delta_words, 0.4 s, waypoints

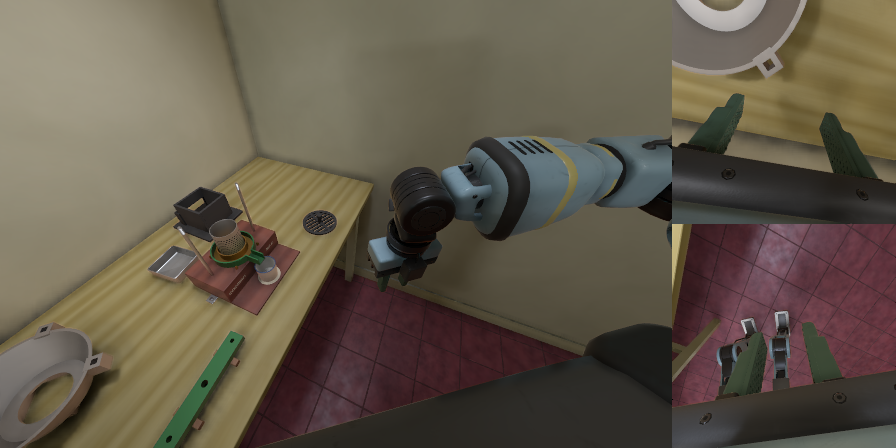R 114 399 236, 0 100 1, 96 0 28, 36. L -705 423 15, 0 100 0, -39 0 -92, 74. Base. Head -12 45. Camera 569, 0 71 71, 100 0 0

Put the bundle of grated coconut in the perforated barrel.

R up 1 L away 1 tipaway 0 B487510503 E501500
